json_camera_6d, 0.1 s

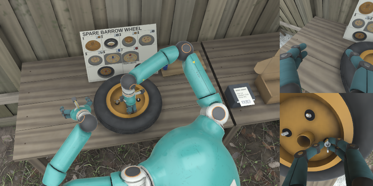R -56 79 1336, -2 55 84, 44 76 -48, 9, tips 0 -14 146, 12 13 146, -12 12 147. L -303 56 1208, -43 -27 86, 85 -42 30, 105, tips 0 62 145, 12 -60 147, -12 -60 147. Base. Camera 1246, 1 -55 -84
{"right": {"position": [-0.056, 0.079, 1.336], "rotation": [0.896, -0.361, 0.260, 0.444, 0.756, -0.481], "gripper": 0.009, "thumb": [0.000, -0.014, 0.146], "index": [0.012, 0.013, 0.146], "middle": [-0.012, 0.012, 0.147]}, "left": {"position": [-0.303, 0.056, 1.208], "rotation": [-0.286, -0.865, -0.412, 0.855, -0.425, 0.299], "gripper": 0.105, "thumb": [0.000, 0.062, 0.145], "index": [0.012, -0.060, 0.147], "middle": [-0.012, -0.060, 0.147]}, "base": [0.000, 0.000, 0.000]}

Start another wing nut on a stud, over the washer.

{"right": {"position": [-0.057, 0.077, 1.335], "rotation": [0.896, -0.362, 0.258, 0.444, 0.756, -0.481], "gripper": 0.016, "thumb": [0.000, -0.018, 0.146], "index": [0.012, 0.018, 0.146], "middle": [-0.012, 0.018, 0.147]}, "left": {"position": [-0.303, 0.056, 1.208], "rotation": [-0.286, -0.865, -0.412, 0.855, -0.425, 0.299], "gripper": 0.105, "thumb": [0.000, 0.062, 0.145], "index": [0.012, -0.061, 0.147], "middle": [-0.012, -0.060, 0.147]}, "base": [0.000, 0.000, 0.000]}
